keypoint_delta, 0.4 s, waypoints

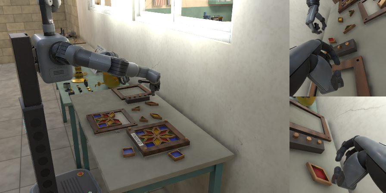R 50 640 1675, 3 98 21, 14 -21 97, 4, tips 17 32 108, 25 61 109, 6 43 75, -13 40 67. L -171 632 1857, 5 100 -4, -70 7 71, 4, tips 17 -32 107, 25 -60 109, 6 -44 75, -13 -40 66. Base. Camera 1547, -1 37 93, 100 2 0

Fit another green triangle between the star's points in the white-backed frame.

R500499504499502494500500503t500500500i500501500m500500499r500500499 L499500502504500497498501503t500499500i500500500m500500500r500500499 B500500471
